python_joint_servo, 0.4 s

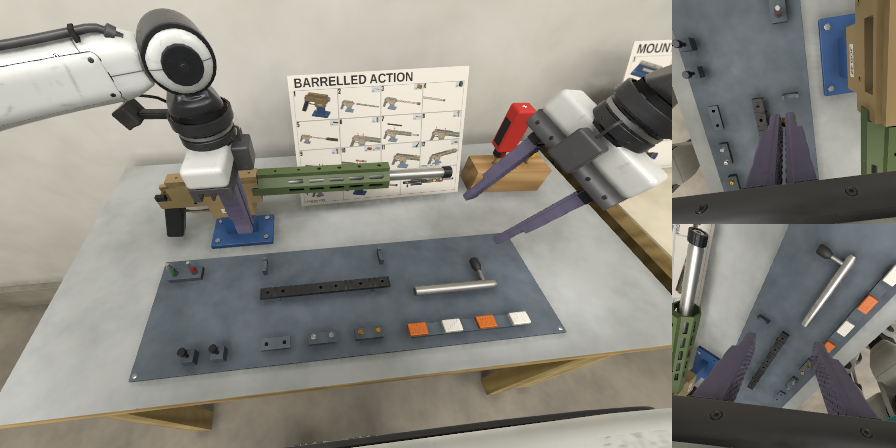R joints 102 79 -92 122 106 -77 -69, 400 -265 1023, 16 34 -92, -90 -32 -28, 66. L joints 95 31 -91 98 95 -91 -23, 460 114 975, -1 0 -100, 100 0 -1, 5. Torso joints 378. Base. Head -6 51. Camera 146 -8 1341, 63 -6 -78, -10 -99 0
right.servo_j([1.787, 1.378, -1.597, 2.121, 1.849, -1.345, -1.207])
right.gripper.move(0.066)
left.servo_j([1.665, 0.538, -1.595, 1.705, 1.662, -1.585, -0.403])
left.gripper.move(0.005)
torso.move(0.378)
base.move(0.000, 0.000, 0.000)
head.move(-0.103, 0.888)

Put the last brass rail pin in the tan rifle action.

right.servo_j([1.781, 1.379, -1.601, 2.123, 1.844, -1.338, -1.209])
left.servo_j([1.721, 0.425, -1.582, 1.269, 1.683, -1.660, -0.723])
left.gripper.move(0.000)
torso.move(0.381)
